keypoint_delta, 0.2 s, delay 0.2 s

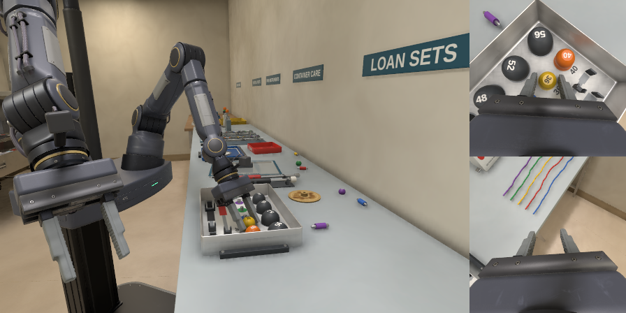R -174 194 293, 44 79 -44, -71 0 -70, 51. L 28 345 669, 41 81 -43, -73 1 -68, 43. Base. Camera 366, -1 24 97, 100 3 0

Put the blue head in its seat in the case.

R500500500 L500484500 B500500500
